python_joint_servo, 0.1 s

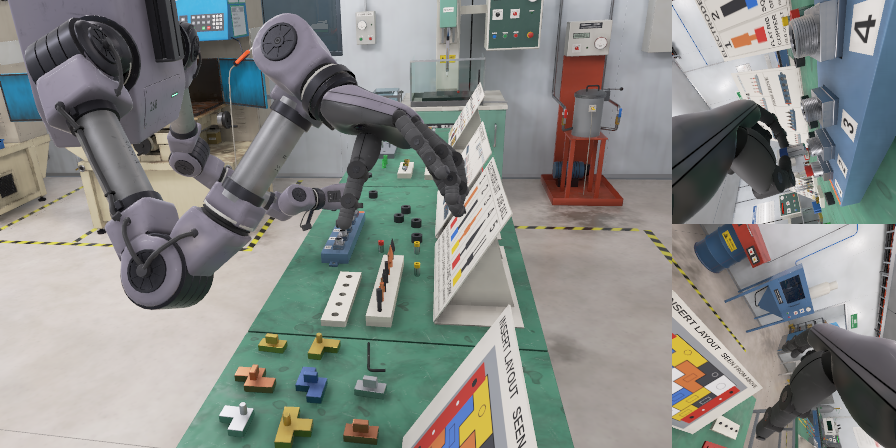R joints 25 32 122 -7 -104 -2, 483 -506 468, 2 -57 -82, 96 -23 19, 96, tips 15 -12 123, 26 105 124, 5 106 125, -16 106 122, -40 102 103. L joints -16 29 70 -97 -29 70, 415 556 91, 30 88 -37, -95 26 -15, 3, tips 16 -32 108, 22 -56 110, 5 -45 63, -12 -43 56, -28 -41 51. Torso joints 638. Base. Camera 444 -1020 666, -5 93 -38, 100 3 -6
right.servo_j([0.439, 0.559, 2.129, -0.117, -1.812, -0.027])
right.gripper.move(0.096)
right.move_thumb(0.015, -0.012, 0.123)
right.move_index(0.026, 0.105, 0.124)
right.move_middle(0.005, 0.106, 0.125)
right.move_ring(-0.016, 0.106, 0.122)
right.move_little(-0.040, 0.102, 0.103)
left.servo_j([-0.281, 0.503, 1.224, -1.696, -0.514, 1.226])
left.gripper.move(0.003)
left.move_thumb(0.016, -0.032, 0.108)
left.move_index(0.022, -0.056, 0.110)
left.move_middle(0.005, -0.045, 0.063)
left.move_ring(-0.012, -0.043, 0.056)
left.move_little(-0.028, -0.041, 0.051)
torso.move(0.638)
base.move(0.000, 0.000, 0.000)

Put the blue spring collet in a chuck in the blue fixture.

left.servo_j([-0.275, 0.500, 1.213, -1.711, -0.514, 1.240])
left.gripper.move(0.000)
left.move_thumb(0.017, -0.040, 0.105)
left.move_index(0.022, -0.050, 0.106)
